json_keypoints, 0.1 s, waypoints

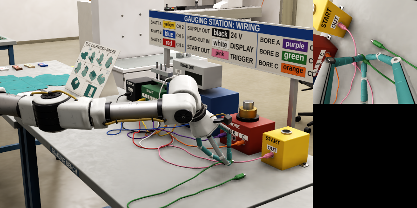R 791 -642 894, 56 10 -82, -81 -14 -57, 10, tips 0 -12 198, 11 3 198, -12 4 198. Base. Camera 98 -1719 1447, 38 88 -28, 92 -40 -1
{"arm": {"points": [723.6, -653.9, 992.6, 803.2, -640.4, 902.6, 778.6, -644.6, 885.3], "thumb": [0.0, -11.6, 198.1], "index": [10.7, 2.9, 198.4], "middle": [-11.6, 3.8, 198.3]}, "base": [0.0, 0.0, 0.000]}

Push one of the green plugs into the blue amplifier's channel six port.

{"arm": {"points": [723.9, -653.2, 999.4, 799.2, -640.4, 906.3, 783.0, -643.2, 895.0], "thumb": [0.0, -6.0, 196.1], "index": [-4.4, -2.0, 192.9], "middle": [2.9, -1.2, 192.8]}, "base": [0.0, 0.5, 0.000]}
